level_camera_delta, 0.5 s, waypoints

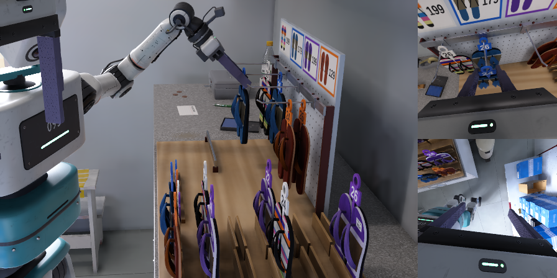R -231 228 612, 0 100 0, -28 0 -96, 128. L 108 378 1461, 70 71 6, 9 0 -100, 50. Base. Camera 1572, 0 36 93, 100 -1 0

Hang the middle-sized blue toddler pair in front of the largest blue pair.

R500500500 L563507506500500499495 B500500500
